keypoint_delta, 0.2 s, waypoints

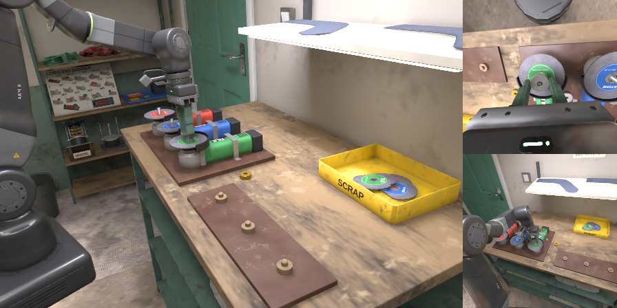R -144 343 936, 7 99 -12, -46 14 88, 37. Base. Camera 474, -3 42 91, 100 7 0

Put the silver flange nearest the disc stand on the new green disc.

R503502495480507538514495474 B500500500
